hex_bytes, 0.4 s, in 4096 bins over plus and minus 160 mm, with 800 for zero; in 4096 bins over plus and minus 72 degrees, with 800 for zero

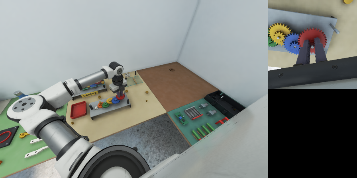R -102 497 435, -1 100 0, 73 0 68, 12. Base. Camera 594, 0 71 71, 100 0 0

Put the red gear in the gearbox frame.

7FF8018047FB7FC805CBB800800800
